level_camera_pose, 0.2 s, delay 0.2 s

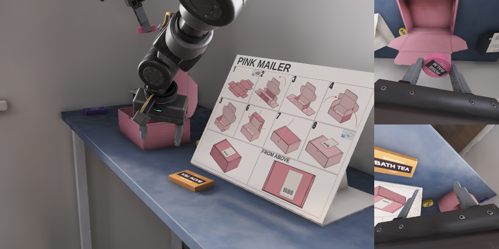R -64 306 1042, -5 86 52, -97 -16 16, 69. L -124 81 1431, 37 93 8, -20 0 98, 57. Base. Camera 406, 0 26 97, 100 1 0
R484577511495586552403484516069 L469520608537593508480500598057 B500500500

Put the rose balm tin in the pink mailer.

R489578507488588546401490493069 L473542605531595509471500596054
